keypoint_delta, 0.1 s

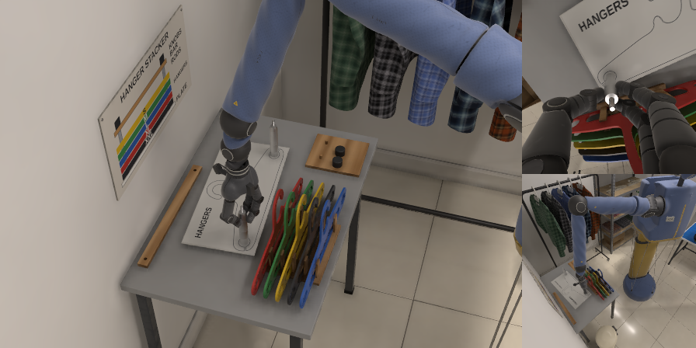R -104 1604 1445, 1 100 0, 69 -1 73, 11, tips 0 -18 176, 15 19 177, -15 12 177. Base. Camera 2504, -2 71 71, 100 3 0

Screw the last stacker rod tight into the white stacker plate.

R496501501502500517497500485t500513495i500483493m500496499 B500500500
